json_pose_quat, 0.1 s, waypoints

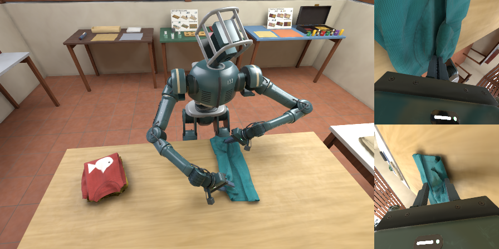R 545 -18 38, -1 77 -64, 1 -64 -77, 39. L 261 62 34, -31 -58 -75, -22 -73 65, 3. Base. Camera 908 -269 842, -71 9 -70, 12 99 1
{"right": {"position": [0.545, -0.018, 0.038], "rotation": [0.424, -0.906, -0.005, 0.002], "gripper": 0.039}, "left": {"position": [0.261, 0.062, 0.034], "rotation": [0.332, 0.923, -0.160, -0.110], "gripper": 0.003}, "base": [0.000, 0.000, 0.000]}

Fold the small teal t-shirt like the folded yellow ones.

{"right": {"rotation": [0.423, -0.906, -0.005, 0.001], "gripper": 0.032}, "left": {"position": [0.261, 0.062, 0.033], "rotation": [0.334, 0.923, -0.156, -0.110], "gripper": 0.000}, "base": [0.000, -0.001, 0.000]}
